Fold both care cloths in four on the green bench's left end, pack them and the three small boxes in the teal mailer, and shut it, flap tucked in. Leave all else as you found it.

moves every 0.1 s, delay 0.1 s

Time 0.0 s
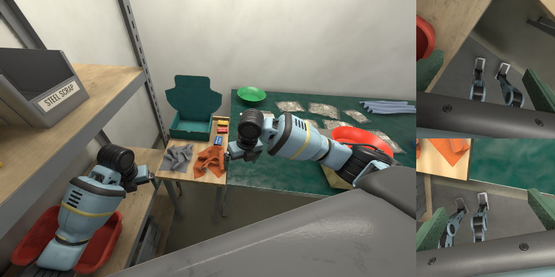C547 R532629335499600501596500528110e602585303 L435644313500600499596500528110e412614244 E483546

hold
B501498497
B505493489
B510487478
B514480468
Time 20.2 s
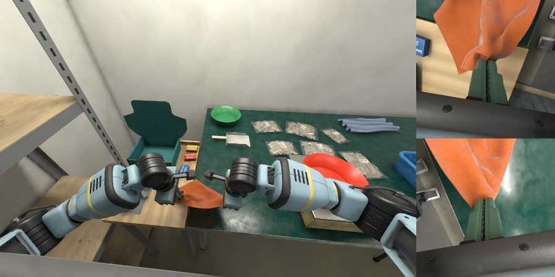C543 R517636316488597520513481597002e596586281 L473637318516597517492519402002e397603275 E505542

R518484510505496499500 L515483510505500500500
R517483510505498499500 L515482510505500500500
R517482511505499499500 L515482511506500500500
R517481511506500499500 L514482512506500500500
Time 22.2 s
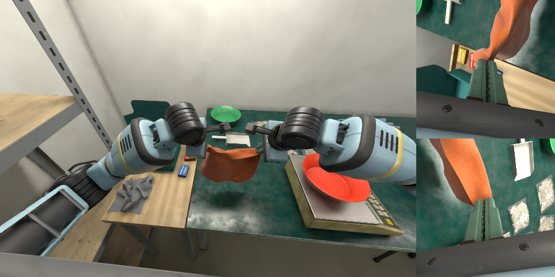C543 R544597341490584553507448585002e617564276 L497597342518585550493552415002e422588298 E505542

R501494503 L501495503501500500500
R500497502501500499500
L500499501
hold
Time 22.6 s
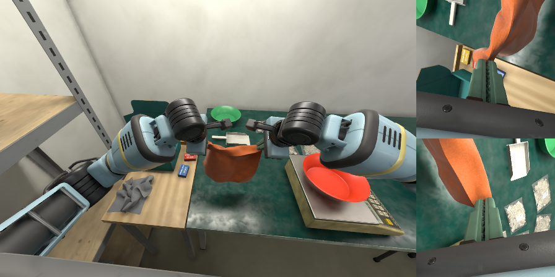C543 R545594342491584554507447584002e617563277 L497595343518584551493553415002e423587299 E505542

hold
hold
hold
hold
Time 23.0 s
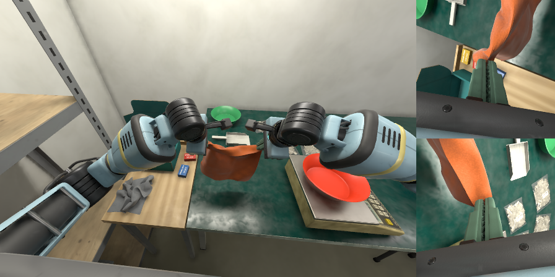C543 R545594342491584554507447584002e617563277 L497595343518584551493553415002e423587299 E505542

hold
hold
hold
hold
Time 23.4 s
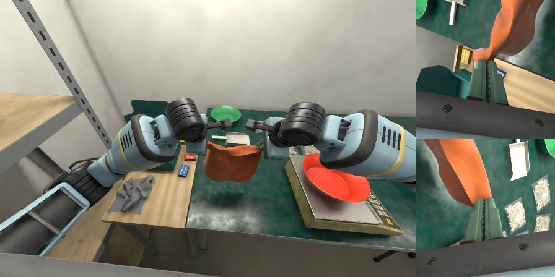C543 R545595342491584554507447584002e617563277 L497595343518584551493553415002e423587299 E505542

hold
hold
hold
hold
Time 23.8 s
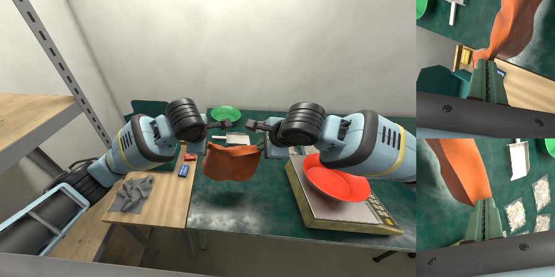C543 R545595342491584554507447584002e617563277 L497595343518584551493553415002e423587299 E505542

hold
hold
hold
hold
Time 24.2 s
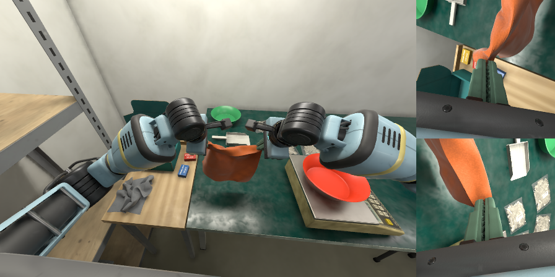C543 R545595342491584554507447584002e617563277 L497595343518584551493553415002e423587299 E505542

R501501497 L500501498
R501502495 L499502495
R500503492 L498503492
R500503490 L498504490
R500505488499500500500 L498505488
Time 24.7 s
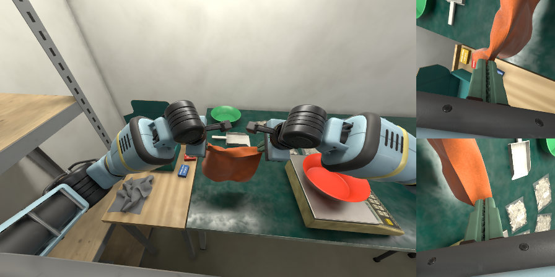C543 R545596339491584554507447584002e618564275 L497596341518584551493553415002e422588298 E505542

R501506487 L497506487499500500500
R501508485 L497508486
R500510484499500501500 L497510485499500500500
R500511485 L497512485
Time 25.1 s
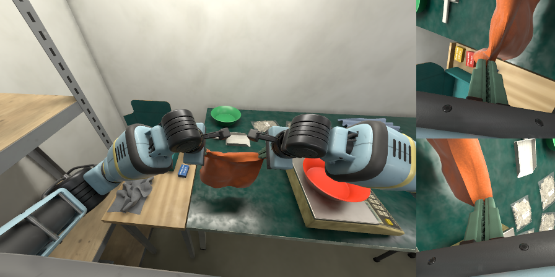C543 R545598334491584553507447585002e620565273 L496599336518584550493552415002e420590297 E505542

R501512487499500500500 L498513487499500501500
R501514489 L498514490
R500515492499500500500 L498514493499500500500
R500516495498500500500 L499516495498500500500
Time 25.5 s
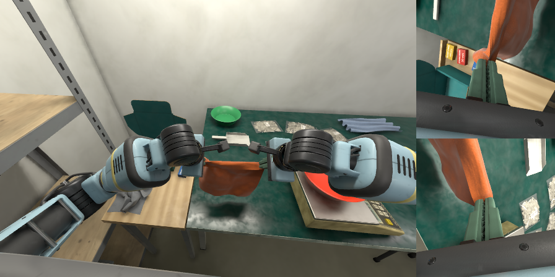C543 R545603328490585552507449586002e621568270 L495604330517585549493551414002e419594294 E505542

R500516499498500500500 L500517499
R500519501 L500519501499500500500
R500520502499500500500e499505498 L500520502498500500500
R501520502498500500500 L500520503
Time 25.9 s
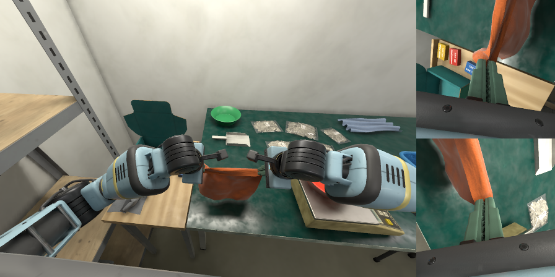C543 R545612327490586550507451587002e621572269 L495613329517587547493549413002e417598290 E505542

R501519503 L500519504499500500500
R500518505499500500500 L500517505498500500500
R500514508499500500500 L500515508
R501514511 L500514511
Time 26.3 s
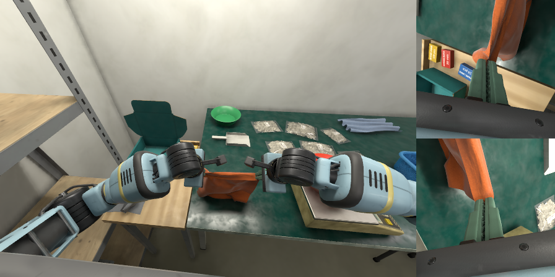C543 R546620329490587548507453588002e620574269 L495621331517588545493546412002e416600289 E505542

R501513514499500500500 L501513514499500500500
R502512516499500500500 L502512516
R502511518499500500500 L501511518
R501511518499500500500 L501510518499500500500
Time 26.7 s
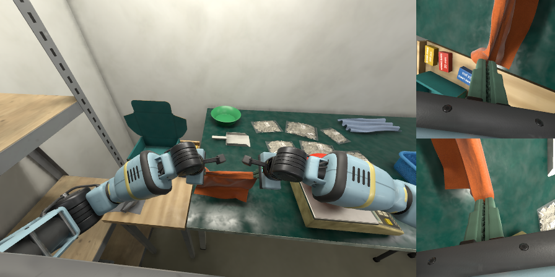C543 R546626336490588546507455589002e617577271 L495627338517589543493545411002e417600289 E505542

R501510518499500501500 L501509518
R502509517 L502509518
R502509517 L501509517
R501508517 L501508516
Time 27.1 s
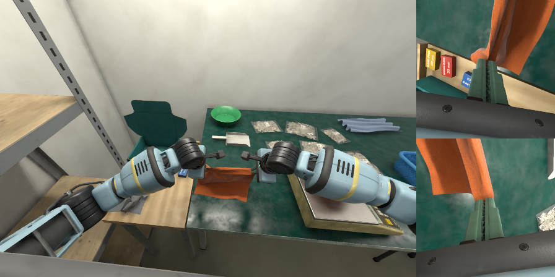C543 R547631343489589545508456589002e614578273 L496632346517589542493544410002e419599290 E505542

R501508517 L501507517
R501507517 L501507518
R501507517 L501507518
R502506517 L501506516
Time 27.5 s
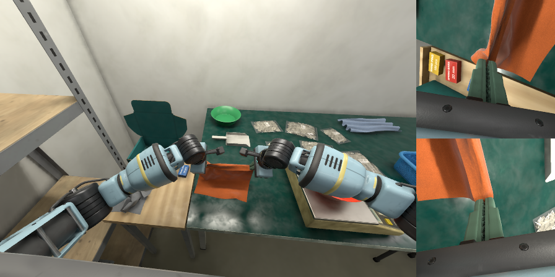C543 R547634350489589545508456589002e611579275 L496635352517589542493544410002e422599291 E505542

R501504516 L501504515
R502503514 L501503514
R501503512 L501503512
R501503510 L501503510
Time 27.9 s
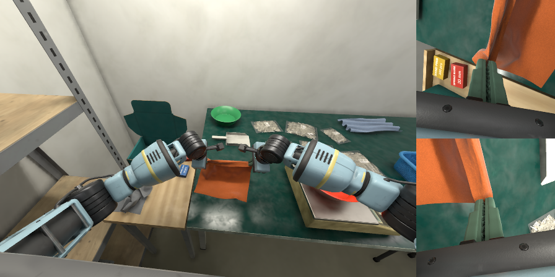C543 R548636357489589545508456589002e608580278 L497637359517589542493544410002e425597293 E505542

R501502508 L500502508
R500501507e497496505 L500501507
R500500505e497496504 L500501505
hold
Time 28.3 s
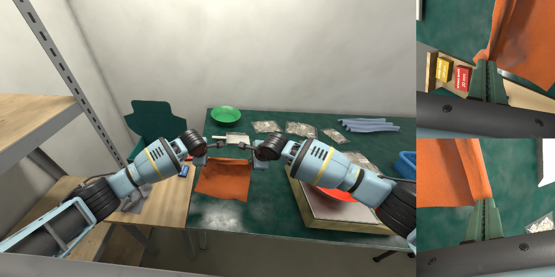C543 R548637361489589545508456589002e605579280 L497638363517589542493544410002e427596294 E505542

hold
hold
R500501500
R501500501 L500500501
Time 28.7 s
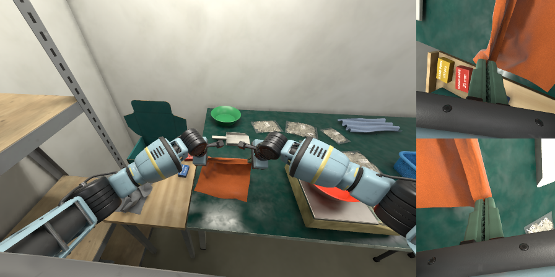C543 R548637362489589545508456589002e605579280 L497638364517589542493544410002e427596294 E505542

R502501502 L500500502
R503502504501500499500 L500501504501500500500
R504503507502500499500 L501502506502500500500
R505504510503500500500 L501504509503500500500
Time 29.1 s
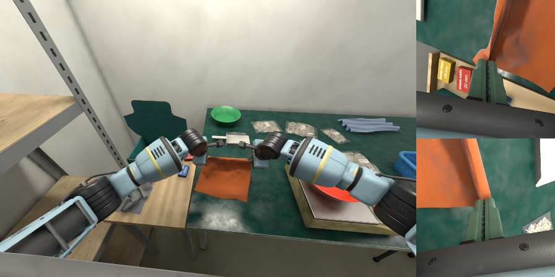C543 R549638363490588546507455589002e605579280 L497639365517589543493545411002e428596294 E505542

R506504512503500500500 L500505511503500500500
R507505514504500499500 L500505512504500500500
R506505515504500499500 L499505513504500500500
R505505514504500499500 L498505513504500500500
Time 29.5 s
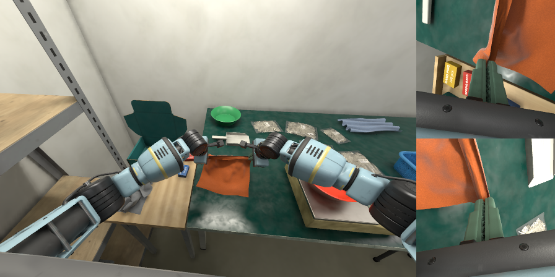C543 R551640369490586550507450586002e603581281 L498641370518586548493550413002e430596295 E505542

R504505514504500499500 L499505514504500500500
R504506515504501499500 L499506514504499501500
R504506515504501499500 L499506515504499501500
R504506515504501499500 L498506515504500500500
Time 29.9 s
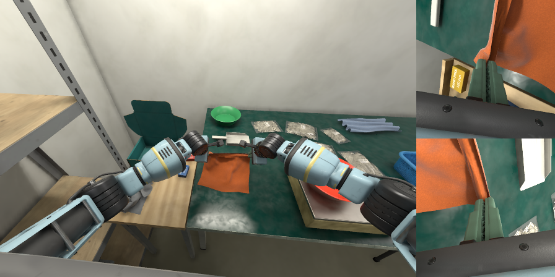C543 R552642375490583555507446584002e600582282 L499643376518583552493554416002e432596295 E505542

R504506515504500499500 L498506515504500500500
R504506515504500499500 L498506515504499500500
R504505514504501499500 L498505514504499501500
R504504512503501499500 L498505513503500501500
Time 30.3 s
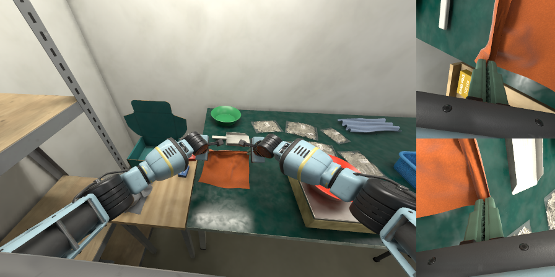C543 R553645382490579560506440580002e595583284 L499646383519580557493559420002e437595296 E505542

R503503509502501499500 L498504510502500500500
R503502507502501499500 L498502507502499500500
L498501504
hold
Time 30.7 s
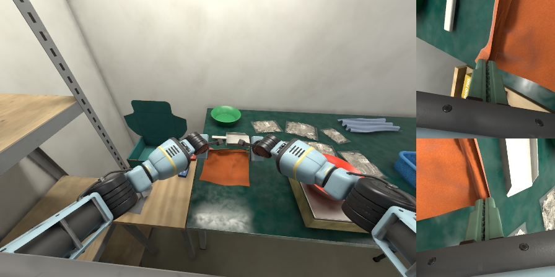C543 R553646385491578562506438579002e592584284 L500647386520578559494561421002e439594296 E505542

hold
R501499498 L497500499
R500498496499500500500 L497499497499499501500
R499497493497500500500 L497497494497500501500
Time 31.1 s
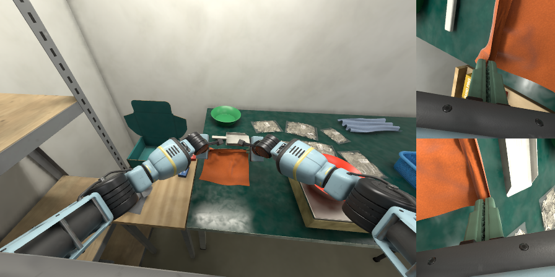C543 R552646384490578562506439579002e593584284 L499647386519578559494561421002e439594296 E505542

R498496491496501500500 L497496492496500501500
R497495488496501500500 L497496491496499501500
R496496485495500500500 L497497489495500501500
R495498484495500500500 L497498488495500501500
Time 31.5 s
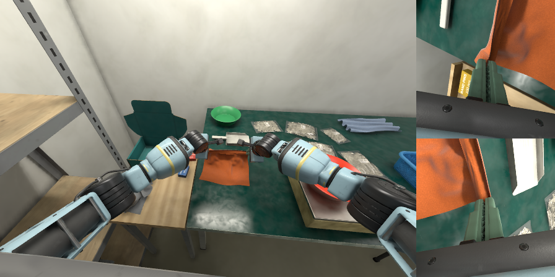C543 R551644380491581557507443582002e595583284 L499645382518582555493557418002e437594296 E505542

R495499484495500500500 L498499487495500500500
R496501483494500501500 L498501486494500500500
R496503483494500501500e507497499 L497503486494500500500
R496505483494500500500 L497505486494500501500
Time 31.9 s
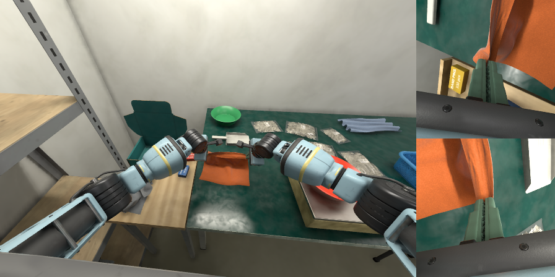C543 R549644373490586550507450586002e598583283 L497645376518586548493550413002e434595296 E505542

R497506483494500500500 L497507486494500501500
R497505484495500501500 L497506486495500500500
R497508484495500501500 L497508486495500500500
R497509485494500500500 L497508488494500501500
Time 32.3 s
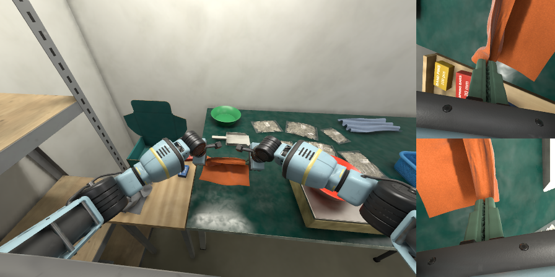C543 R547647364489590542507458590002e600583281 L496648369517590540493541409002e431597294 E505542

R497510486494500500500 L497509489494500501500
R497511488495500500500 L498512489495500500500
R498512488495500500500 L498513490495500500500
R498511490495500501500 L498512492495500500500
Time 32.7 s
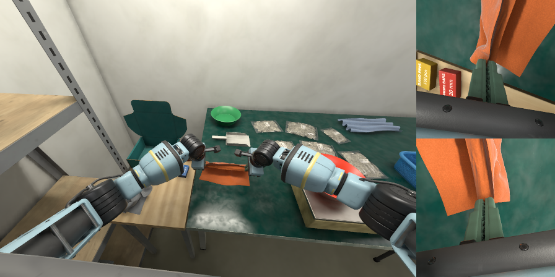C543 R546652358489593535508466594002e600584280 L495653364517593532492534406002e431598293 E505542

R499511492496500501500 L499510493496500500500
R499509495497500500500 L499508495497500501500
R499505497498500500500 L499505497
L499503499
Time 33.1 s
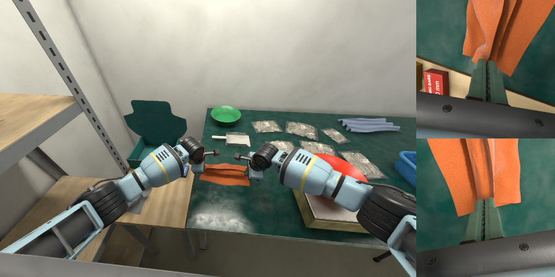C543 R546655356488595530508470595002e599586280 L494656362516595528492529405002e432599292 E505542

R500501499
hold
hold
R500497502 L500496501501500500500
R501494504501500500500 L500491503503500500500
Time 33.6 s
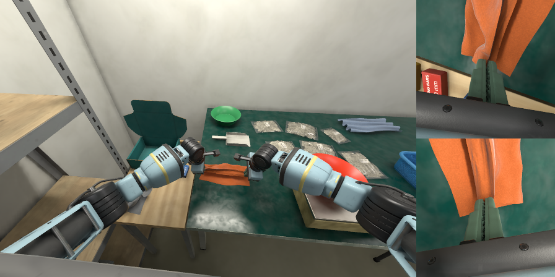C543 R546656356488595530508471595002e599586280 L494656362516595528492529405002e432599292 E505542

R501490506502500499500 L501486505505500499500e494495502
R501487508503500499500 L502483506506500499500e493495502
R500485510504500500500 L502480508508500499500
R501486510504500500500 L501482509509500500500
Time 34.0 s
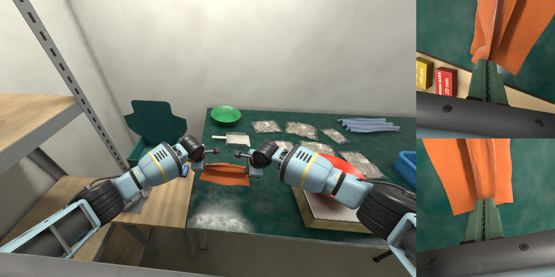C543 R546651359489594533508468594002e599584281 L495651364517592535492536407002e429598293 E505542

R501485511504500500500 L502483511510500499500
R501487511504500500500 L503486512510500499500
R501492511504500499500 L502492512510500499500
R501494511504500499500 L502495512510500499500
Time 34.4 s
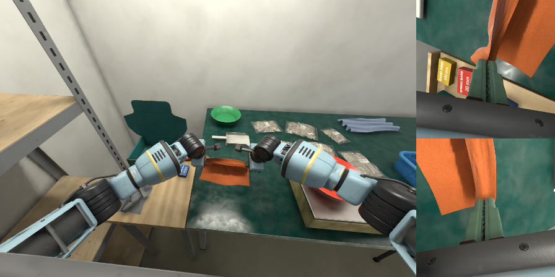C543 R546645363489592539508462592002e599582282 L496644369518586547493549413002e427598293 E505542

R501497511503500500500 L502499512510500499500
R502498510503500500500 L503501514510500500500
R502498510504500500500 L503504514510500500500
R502498510504500500500 L503505514510500499500
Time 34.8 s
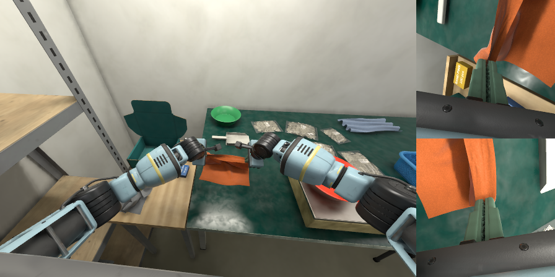C543 R547644368490589544507456590002e598582283 L497643375519577561493563423002e428599292 E505542

R502499510503500499500 L503508515510500499500
R502499510503500499500 L502511516509500499500
R502500508503500500500 L502512514509500499500
R502500507503500500500 L503512512508500499500
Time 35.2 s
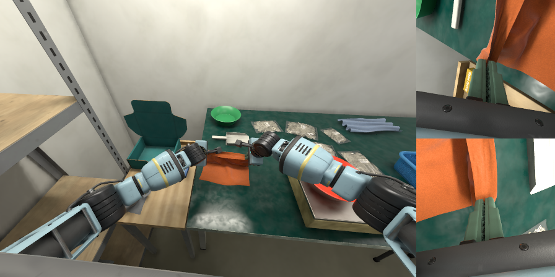C543 R548643373490587548507452587002e597582283 L498647382520567571494574433002e432601291 E505542

R501500505 L502510509505500500500
R501500503501500500500 L501507506504500500500
R501500502 L500504503
hold
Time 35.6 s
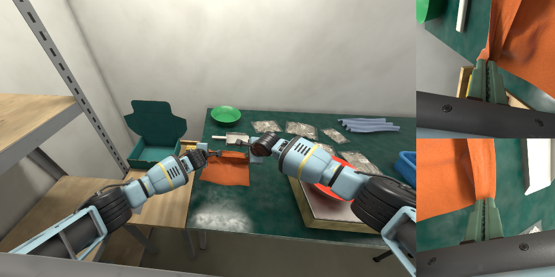C543 R548643375490586551507450586002e596582284 L499651385520561576495578438002e435602290 E505542

hold
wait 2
R500500497499500500500 L499499498501500500500
R499500494 L498497495503500500500
R499502491498500500500 L498497491506500500500
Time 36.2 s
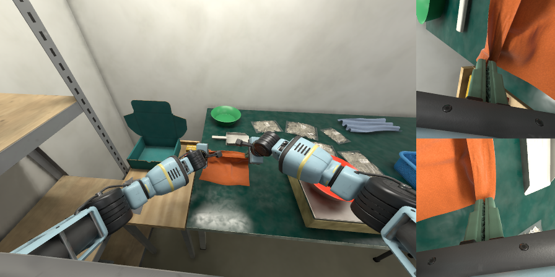C543 R548643374490586550507450587002e596582283 L499651385520561577495579439002e435603289 E505542

R499503488496500500500 L498497488508500499500
R498504487495500500500e504497500 L498499486508500499500
R498506487495500500500 L497500486508500500500
R498508487494500501500 L497503486507500500500
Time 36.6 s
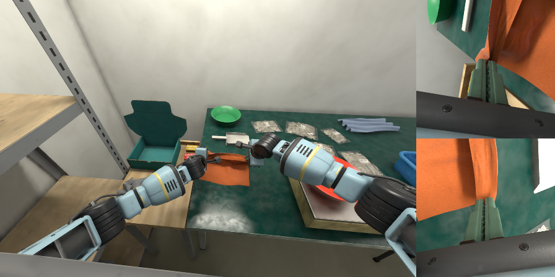C543 R548644369490588546507455589002e598582283 L498650380521552583496585447002e430608284 E505542

R499509487494500501500 L497504486506500499500
R499511487494500500500 L497506486505500499500
R498513487494500500500 L497508487504500500500
R498513488494500500500 L497509487503500500500
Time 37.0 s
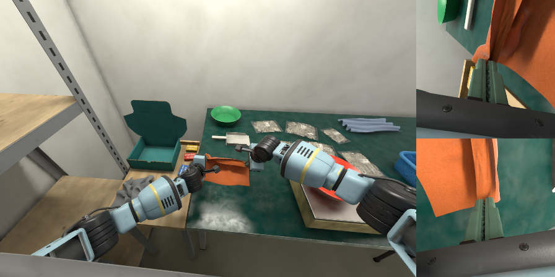C543 R547649363489592537507464593002e598583282 L496652373521544587496590456002e426614276 E505542

R499513489495500500500 L497510487e495505491
R498512489495500501500 L497509489
R498511490496500501500 L497509490
R499510493497500500500 L498508492
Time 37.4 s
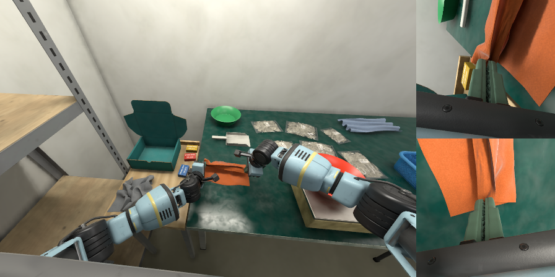C543 R546655358488595530508471595002e597585281 L495656368521542588496591458002e424616273 E505542

R499506495497500500500 L499505495
hold
R500501499
hold
